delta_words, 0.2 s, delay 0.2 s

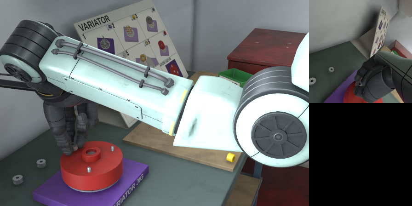R -167 384 617, 0 100 0, 20 0 98, 10, tips 20 42 148, 31 71 150, 8 71 150, -13 48 75. Camera 1278, 0 43 90, 100 0 0

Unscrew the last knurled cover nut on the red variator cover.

R right 1 down 1 ccw 27 close 10t501516495i498491497m499491496r500501496
